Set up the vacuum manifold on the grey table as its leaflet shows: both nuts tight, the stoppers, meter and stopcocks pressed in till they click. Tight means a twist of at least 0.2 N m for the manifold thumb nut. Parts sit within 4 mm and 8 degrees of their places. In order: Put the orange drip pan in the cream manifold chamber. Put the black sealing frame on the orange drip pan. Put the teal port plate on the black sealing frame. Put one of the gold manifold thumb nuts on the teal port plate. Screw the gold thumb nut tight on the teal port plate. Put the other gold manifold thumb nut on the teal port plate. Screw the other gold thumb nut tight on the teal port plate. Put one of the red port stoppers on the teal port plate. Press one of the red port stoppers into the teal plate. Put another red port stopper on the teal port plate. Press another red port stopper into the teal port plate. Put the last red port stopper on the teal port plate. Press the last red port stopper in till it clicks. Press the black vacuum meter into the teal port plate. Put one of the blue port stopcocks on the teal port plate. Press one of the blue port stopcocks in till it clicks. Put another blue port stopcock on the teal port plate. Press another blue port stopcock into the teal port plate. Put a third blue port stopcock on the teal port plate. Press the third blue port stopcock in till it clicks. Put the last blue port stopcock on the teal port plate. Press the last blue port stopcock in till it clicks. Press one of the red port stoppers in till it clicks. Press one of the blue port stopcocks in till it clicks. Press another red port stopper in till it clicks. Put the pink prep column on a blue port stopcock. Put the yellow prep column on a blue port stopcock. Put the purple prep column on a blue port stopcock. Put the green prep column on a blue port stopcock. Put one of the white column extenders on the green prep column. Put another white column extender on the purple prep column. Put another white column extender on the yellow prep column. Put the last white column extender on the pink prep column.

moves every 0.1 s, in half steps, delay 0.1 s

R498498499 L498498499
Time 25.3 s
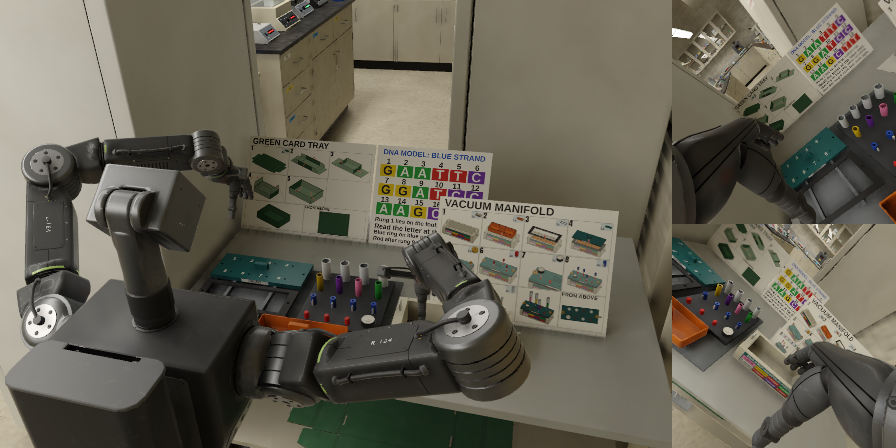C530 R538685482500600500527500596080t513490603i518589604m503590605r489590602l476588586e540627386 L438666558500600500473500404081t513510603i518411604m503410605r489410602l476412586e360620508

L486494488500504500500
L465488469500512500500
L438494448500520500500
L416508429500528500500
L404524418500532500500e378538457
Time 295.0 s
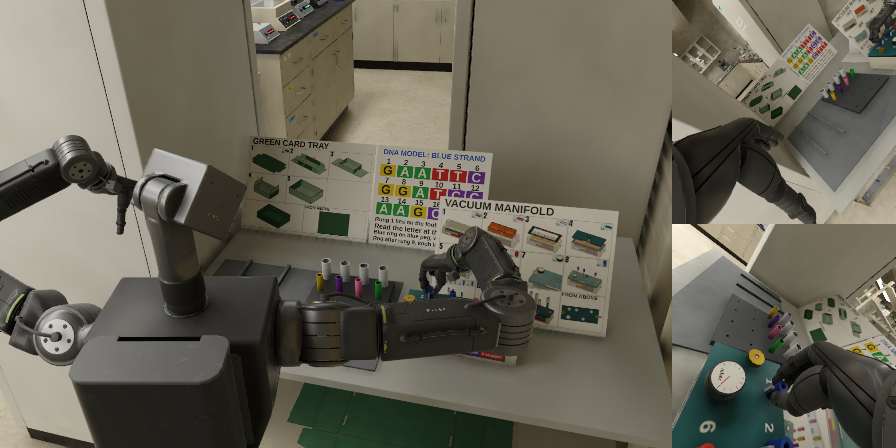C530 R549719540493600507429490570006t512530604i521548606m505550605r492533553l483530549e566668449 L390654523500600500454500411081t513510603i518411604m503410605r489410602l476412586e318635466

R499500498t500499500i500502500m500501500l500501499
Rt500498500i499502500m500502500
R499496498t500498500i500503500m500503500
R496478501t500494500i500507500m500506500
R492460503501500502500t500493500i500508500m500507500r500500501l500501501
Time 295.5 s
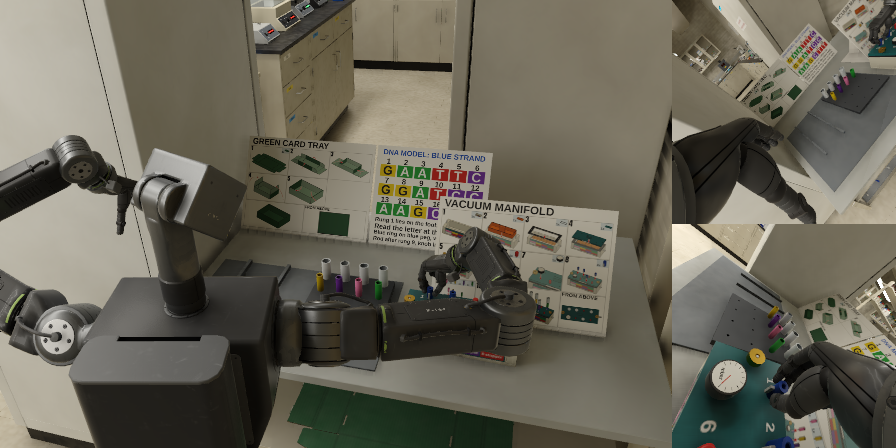C530 R549719540493600507429490570012t512527604i521552606m505553605r492533553l483531548e566668449 L390654523500600500454500411081t513510603i518411604m503410605r489410602l476412586e318635466

R484458512504500505500i499506500e500492510
R475468521506500505500r500500502
R477484519t501498500
R485498511504500502500l500501501
R494506502
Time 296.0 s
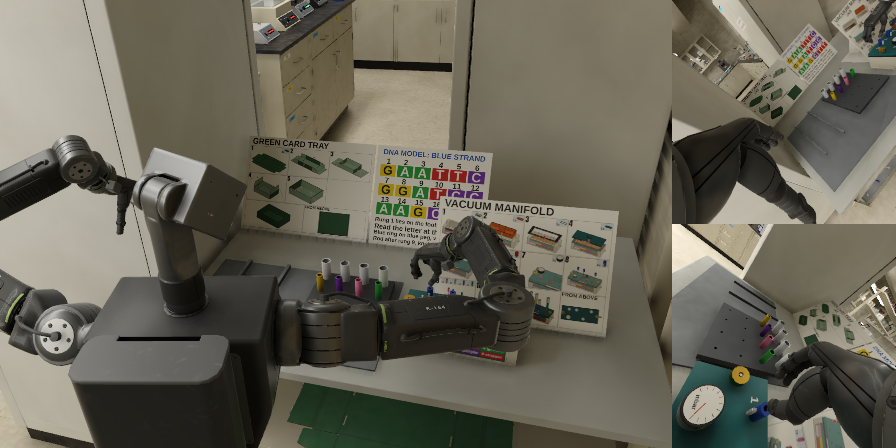C530 R545712544491599509430487570026t512521604i520559606m505559605r492533555l483532549e566668451 L390654523500600500454500411081t513510603i518411604m503410605r489410602l476412586e318634466

R497512500
R499516498
R500520497
R500520497
R500522497
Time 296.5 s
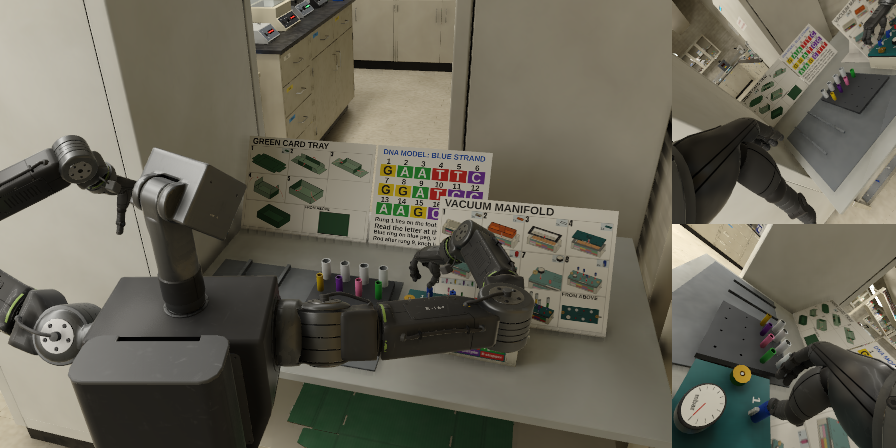C530 R545715544490599510430486570024t512522604i520559606m505559605r492533555l482533550e566668451 L390654523500600500454500411081t513510603i518411604m503410605r489410602l476412586e318634466

R498520497t501495502
R494520499t502494503
R497518502t503492503
R501518504t505490503
R503520500t506490503
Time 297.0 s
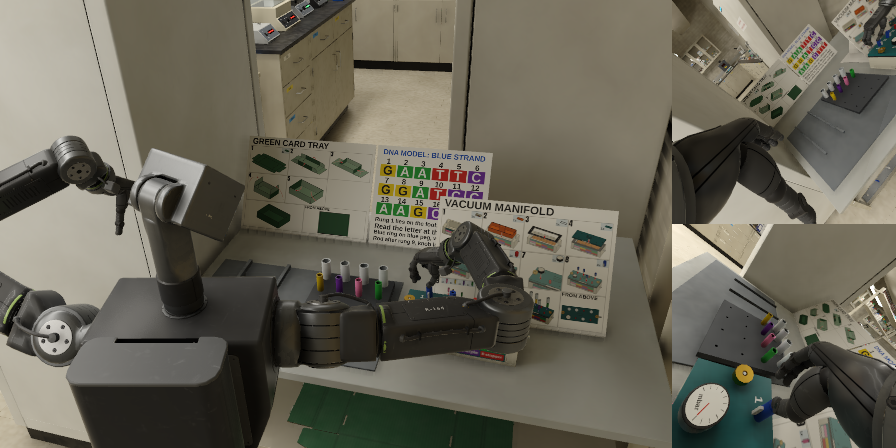C530 R544715543491599511430486570021t509525603i520559606m505559605r492533555l482533550e566668451 L390654523500600500454500411081t513510603i518411604m503410605r489410602l476412586e318634466

R502520496t506489503
R502520496t506488503
R503520500t507487503
Rt508485502
R498520501t508484502
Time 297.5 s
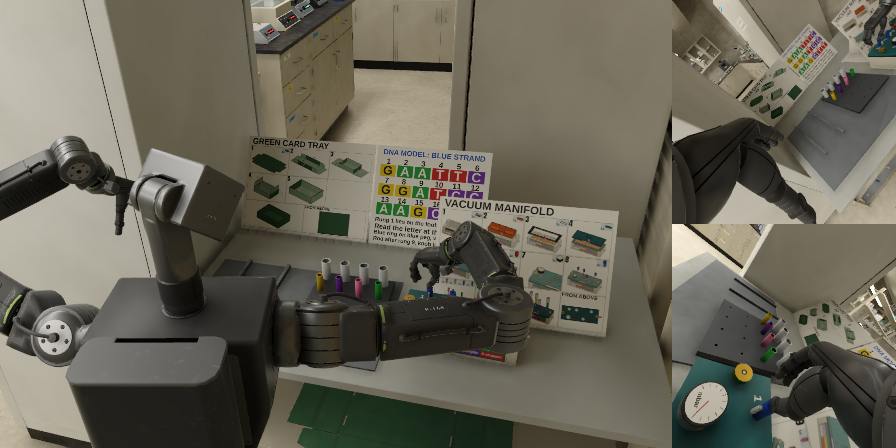C530 R545715544491599511430486570021t511525604i520559606m505559605r492533555l482533550e566668451 L389654523500600500454500411081t513510603i518411604m503410605r489410602l476412586e318634466

Rt508484502
Rt508484502
Rt509484502
R500522497
Rt510483501
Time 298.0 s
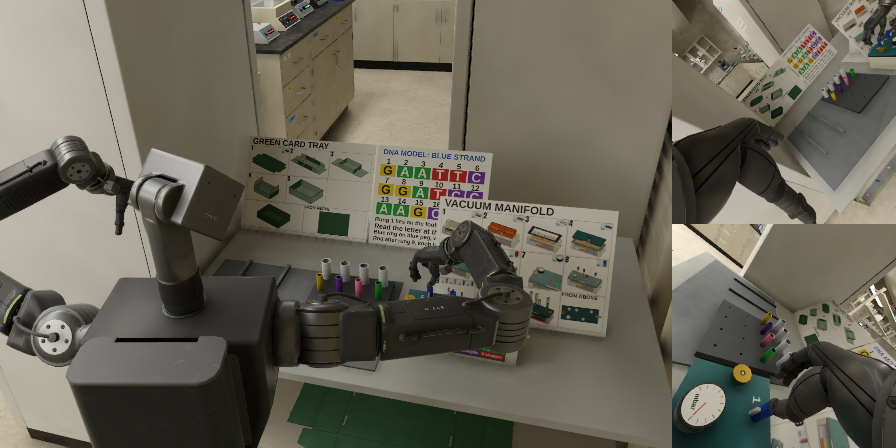C530 R545715544491599511430486570024t511523604i520559606m505559605r492533555l482533550e566668451 L389654523500600500454500411081t513510603i518411604m503410605r489410602l476412586e318634466

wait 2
Rt510484502
Rt510484502
R502524493
R503526490t510483501
hold
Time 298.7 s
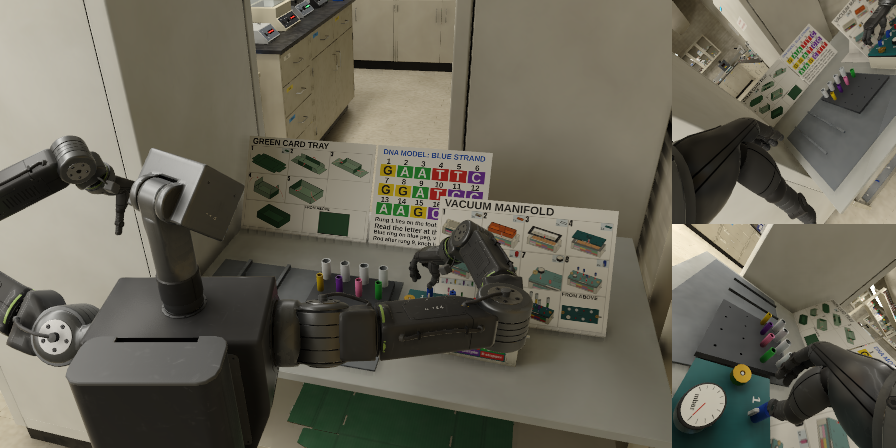C530 R545715544492599511430486570025t512521604i520559606m505559605r492533555l482533550e566668451 L389654523500600500454500411081t513510603i518411604m503410605r489410602l476412586e318634466

hold
Rt511481502
R501524492
R501524494
Rt512480502
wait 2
R501516494
R501508494t511479502
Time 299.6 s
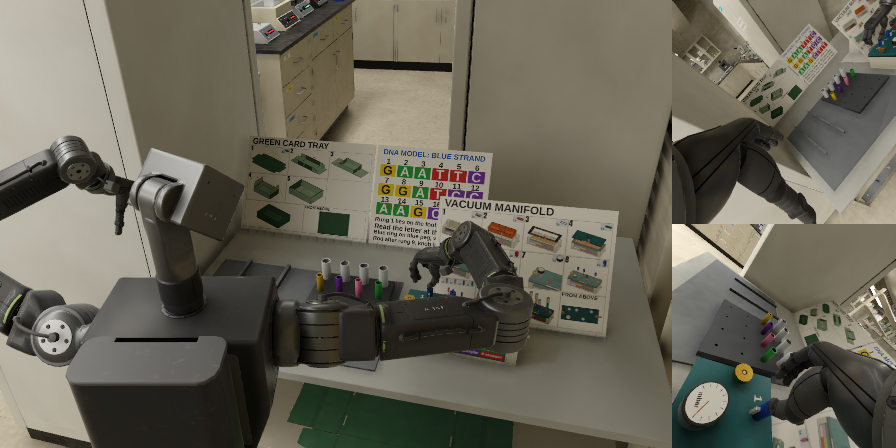C530 R545715543492599511430486570024t512522603i520559606m505559605r492533555l482533550e566668451 L389654523500600500454500411081t513510603i518411604m503410605r489410602l476412586e318634466

R501500494
R504492492t511480501
R509476486500508503500t510481500
R516462478498516501500
R525458474498528501500t497504500
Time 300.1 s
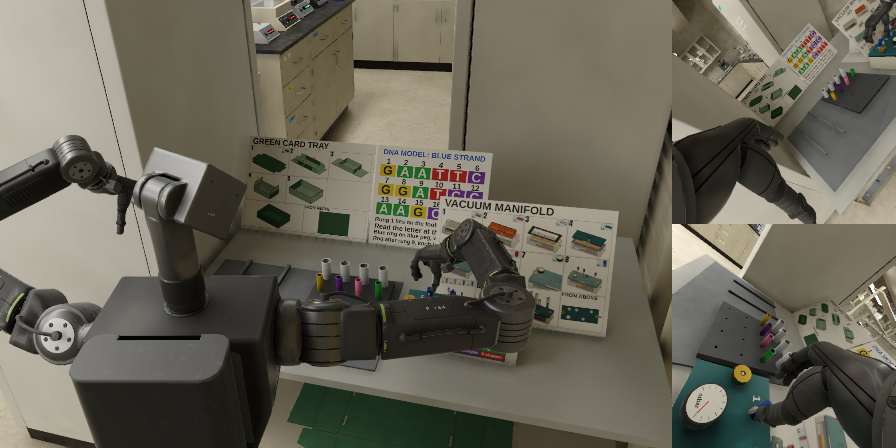C530 R546712542491599510431486571041t521505605i520559606m505559605r492533555l482533550e566667450 L390654524500600500454500411081t513510603i518411604m503410605r489410602l476412586e318634466

R530468470498536501500t492514500
R535478467500540500500t492515500
R537484466499542498500t495510499
R538484464500542500500
R538486464500542500500
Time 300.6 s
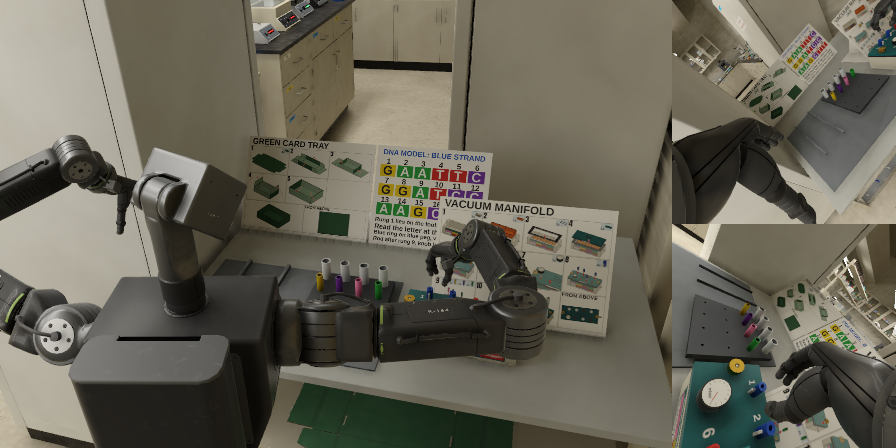C530 R553706536494599512454487588028t513518605i520559606m505559605r492533555l482533550e568661438 L390654523500600500454500411081t513510603i518411604m503410605r489410602l476412586e318634466

R538488464500542500500
R537490466500542500500e495476452
R537490466500542500500
R537492466500542500500
R538496464500542500500
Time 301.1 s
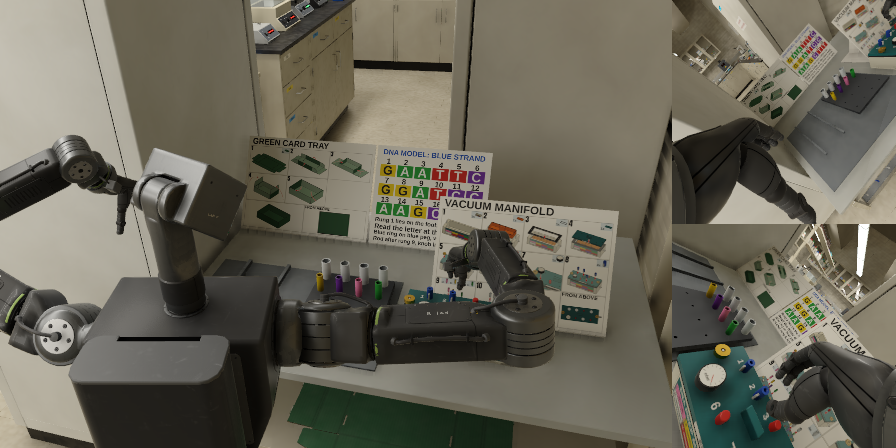C530 R561704529498599513482487598027t513520605i520559606m505559605r492533555l482533550e567654427 L390654523500600500454500411081t513510603i518411604m503410605r489410602l476412586e318634466

R537500466502542499500
R530514470502534499500
R521528477501526502500
R511526487
R504514495500506500500
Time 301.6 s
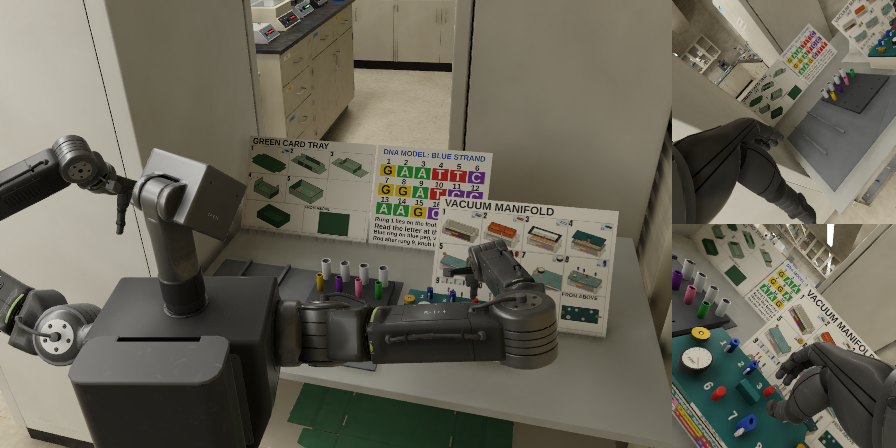C530 R569706523501599514511486598027t513520605i520559606m505559605r492533555l482533550e565649421 L390654523500600500454500411081t513510603i518411604m503410605r489410602l476412586e318634466

hold
hold
hold
R498516494
R497532492
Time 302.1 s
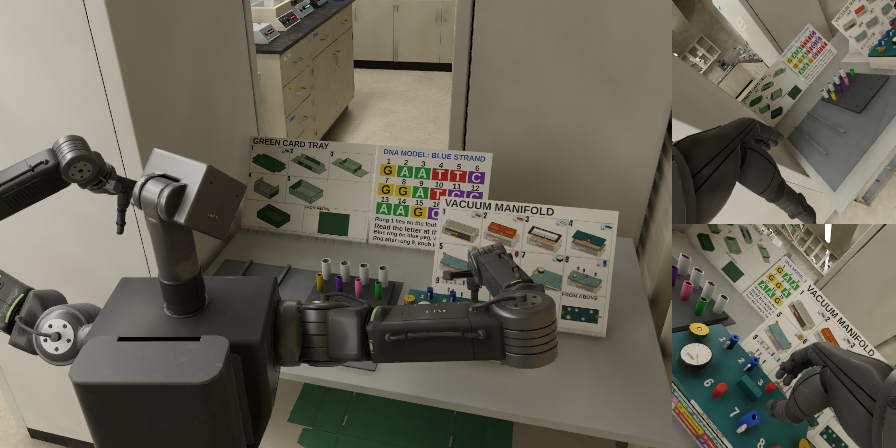C530 R570708522502599514514486598027t513520605i520559606m505559605r492533555l482533550e565649421 L390654523500600500454500411081t513510603i518411604m503410605r489410602l476412586e318634466

R495536494
R496528495
R498522497
R499520496
R498520497
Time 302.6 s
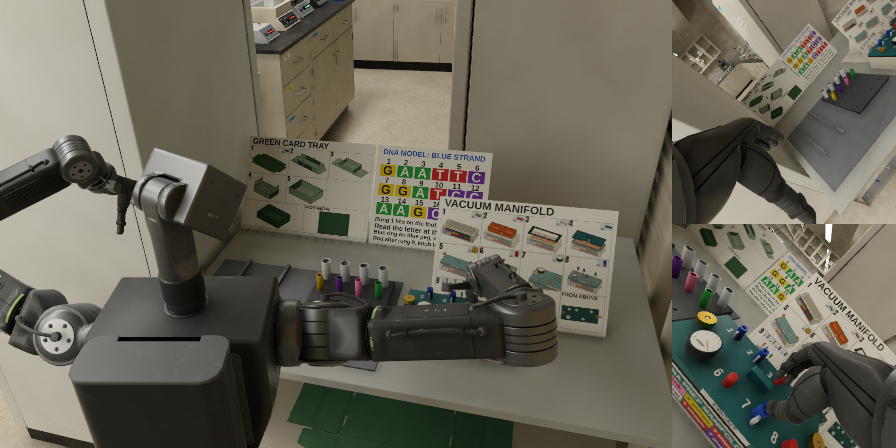C530 R569715521502599514514485598026t512520604i520559606m505559605r492533555l482533550e565649422 L390654523500600500454500411081t513510603i518411604m503410605r489410602l476412586e318634466

R499524498
R501524502
R504524505t503497502
R506522505t504495502
R508522504
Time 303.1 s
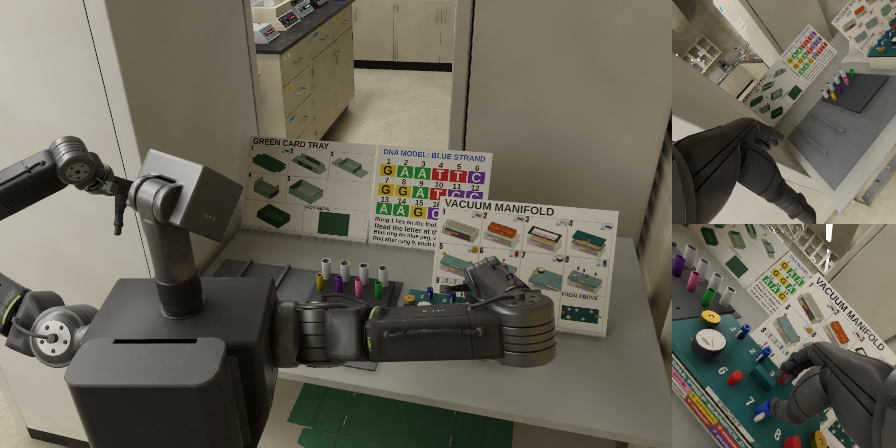C530 R569715521503599514514486598023t510523603i520559606m505559605r492533555l482533550e565650422 L389654523500600500454500411081t513510603i518411604m503410605r489410602l476412586e318634466

R505522504t505494502
R503522500t505493502
R503522500
R506522501t506492503
Rt506491503
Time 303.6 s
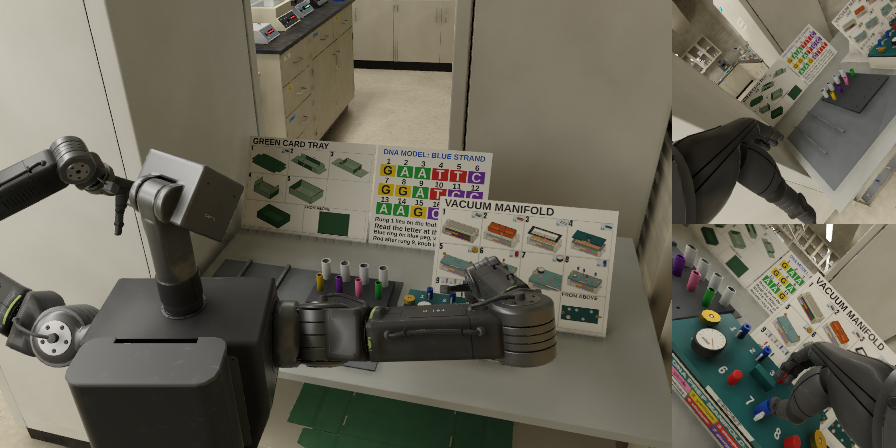C530 R569715520503599514514486598022t511524603i520559606m505559605r492533555l482533550e565649422 L389654523500600500454500411081t513510603i518411604m503410605r489410602l476412586e318634466

R504522505t506490503
Rt506488503
Rt507488502
Rt508488502
Rt508487502
hold
Rt509486502
R504518502
R504510502t509485502
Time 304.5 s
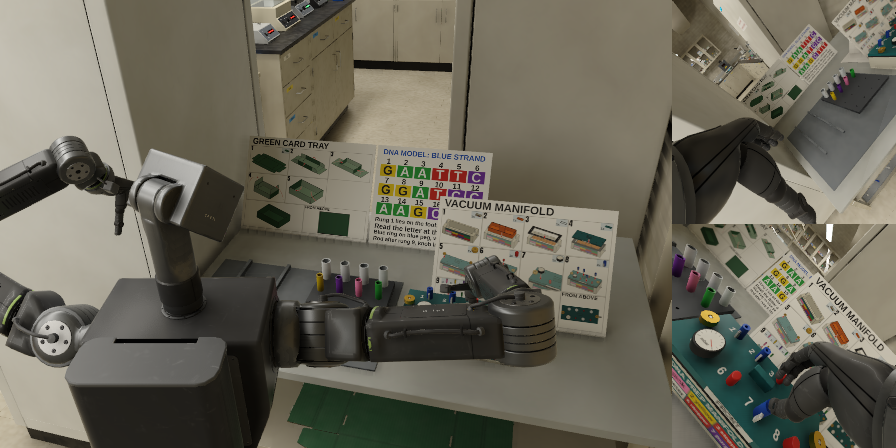C530 R569715521503599514513486598023t511523604i520559606m505559605r492533555l482533550e565649422 L389654523500600500454500411081t513510603i518411604m503410605r489410602l476412586e318634466

R504504502t510485501
R503496500
R506486495501494502500
R513474491500486500500
R527468486500476500500t502493500
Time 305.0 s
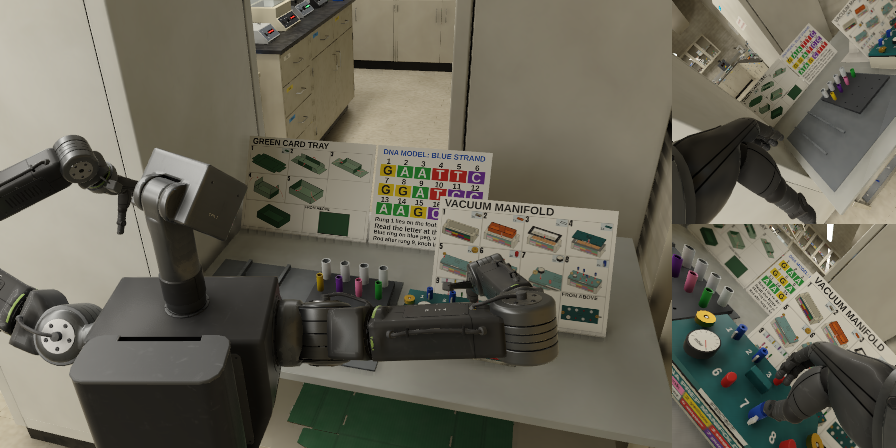C530 R570714522502599514513486598032t518515605i520559606m505559605r492533555l482533550e565649422 L390654524500600500454500411081t513510603i518411604m503410605r489410602l476412586e318634466

R537470486500468500500t495506500
R544478485501464502500t493510500
R543484488503462500500t494510499
R535498490503468500500t496506499
R523512491502476499500
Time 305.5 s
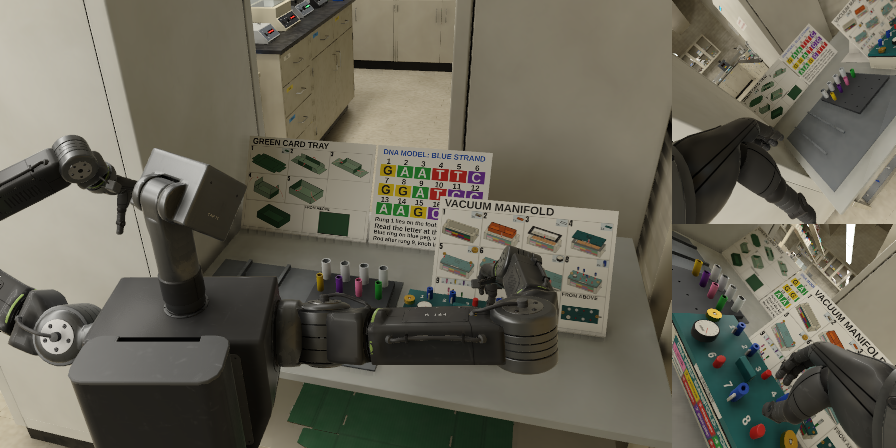C530 R578709518498599513490487599029t514517605i520559606m505559605r492533555l482533550e565651420 L390654523500600500454500411081t513510603i518411604m503410605r489410602l476412586e318634466

R511516495502486499500
Rt500501500
hold
hold
hold
R496516495
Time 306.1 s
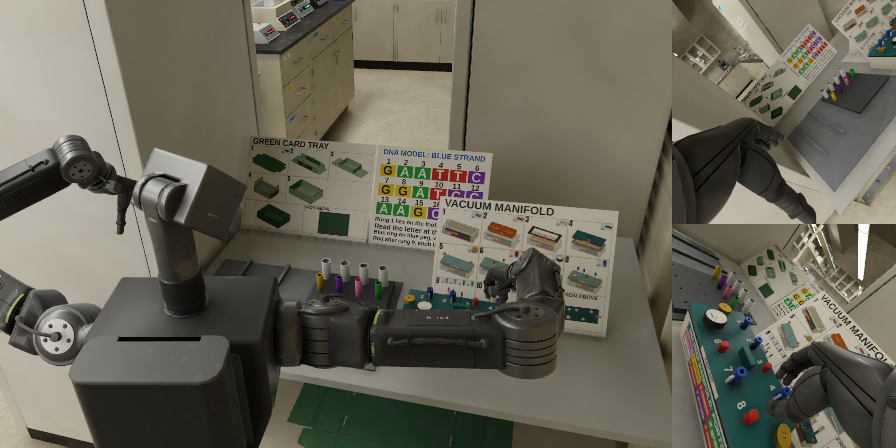C530 R581711518497599514479485597026t513520605i520559606m505559605r492533555l482533550e566654421 L390654523500600500454500411081t513510603i518411604m503410605r489410602l476412586e318634466

R492530493
R494534495
R495526496
R500522497
R500520497
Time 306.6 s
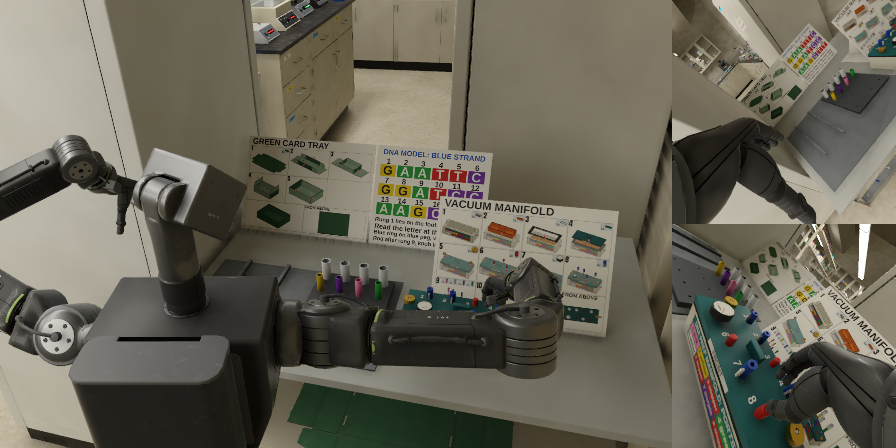C530 R580716517497599514478485597026t513520605i520559606m505559605r492533555l482533550e566655422 L390654523500600500454500411081t513510603i518411604m503410605r489410602l476412586e318634466

R500522497
R500528497
R500526500t499497501
R501524504
R502524506t499494502
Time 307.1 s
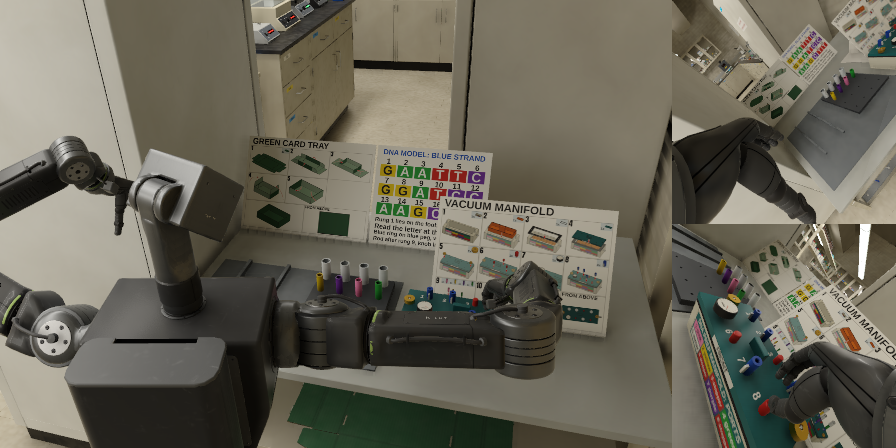C530 R580718516497599514479486597022t513524603i520559606m505559605r492533555l482533550e566655422 L389654523500600500454500411081t513510603i518411604m503410605r489410602l476412586e318634466

R505524506t499493502
R502524503t499492502
R500524500
R503524500t498491503
R506524501t499490503
R505524504t499488503
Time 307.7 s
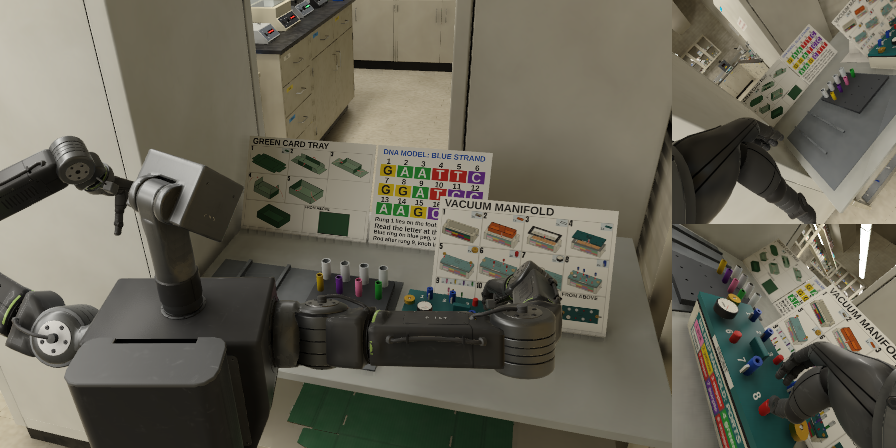C530 R580718516497599514479486597022t513525603i520559606m505559605r492533555l482533550e566655422 L389654523500600500454500411081t513510603i518411604m503410605r489410602l476412586e318634466

R502524506t498487502
Rt498486502
Rt498486502
Rt498486502
Rt497485502
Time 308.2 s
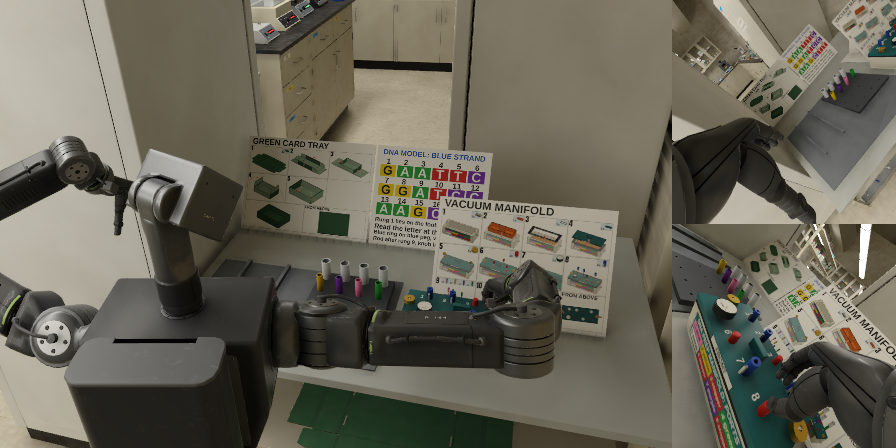C530 R580717516497599514479486597023t513523604i520559606m505559605r492533555l482533550e566655422 L389654523500600500454500411081t513510603i518411604m503410605r489410602l476412586e318634466

hold
Rt497485501
Rt497484501
R506526501
Rt497484501
R507526500t497483501
hold
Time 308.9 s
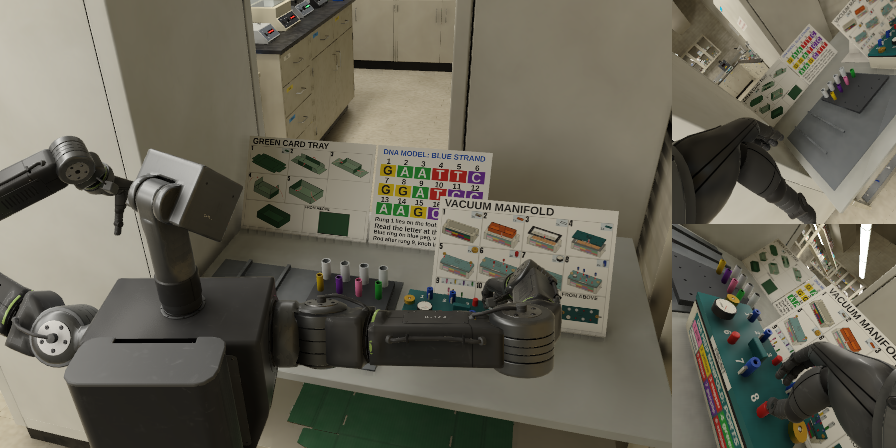C530 R580717517497599514479486597024t513522604i520559606m505559605r492533555l482533550e566655423 L389654523500600500454500411081t513510603i518411604m503410605r489410602l476412586e318634466

hold
Rt496482501
hold
hold
Rt495482501
R504522499
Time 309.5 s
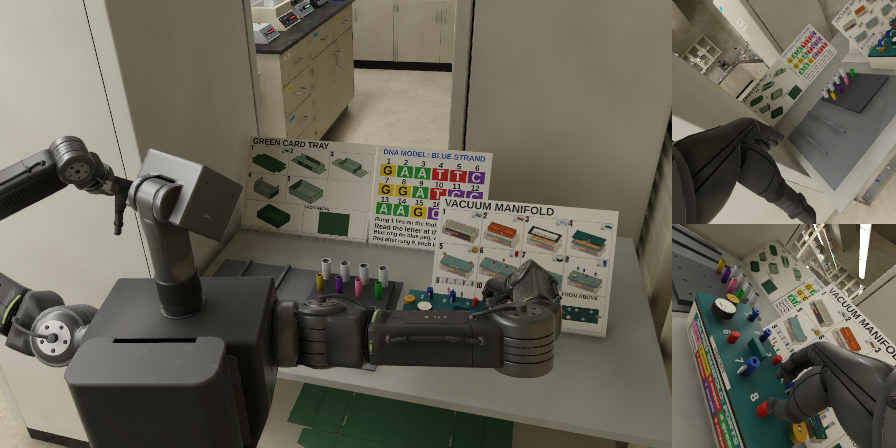C530 R580717517497599514479486597025t514522604i520559606m505559605r492533555l482533550e566656423 L389654523500600500454500411081t513510603i518411604m503410605r489410602l476412586e318634466

R503518500
R502514499t495482501
R502508499
R502502499
R500498497
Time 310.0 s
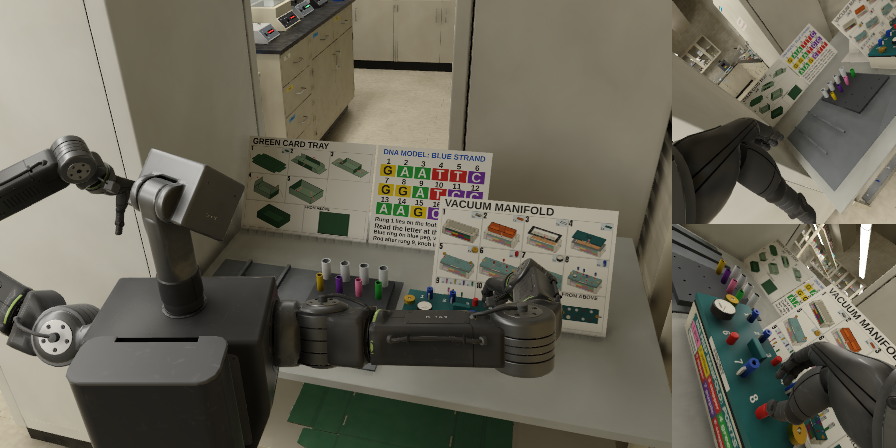C530 R580717517497599514479486597027t513519604i520559606m505559605r492533555l482533550e566655422 L389654523500600500454500411081t513510603i518411604m503410605r489410602l476412586e318634466

R500490497
R499482498t499500500
R493468500t503512500
R484454502t503514500
R467444509t503510499
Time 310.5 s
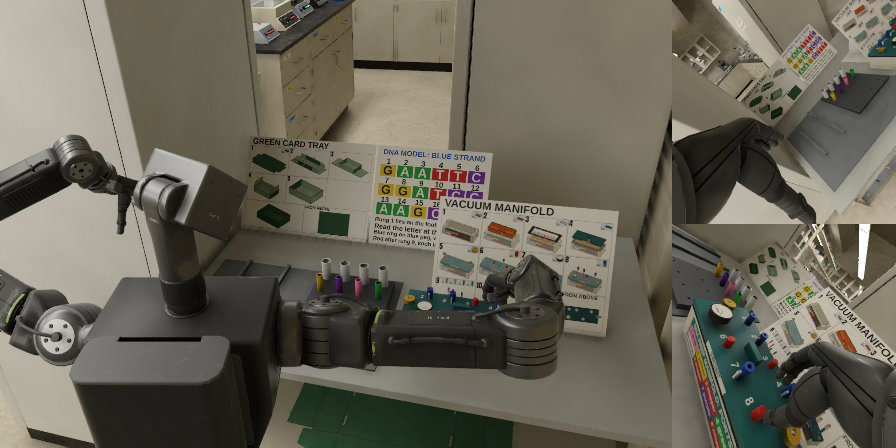C530 R580714517497599514479486597034t511513605i520559606m505559605r492533555l482533550e566655421 L390654523500600500454500411081t513510603i518411604m503410605r489410602l476412586e318634466

R443442520
R435464523
R444498519
R465520510
R484518505
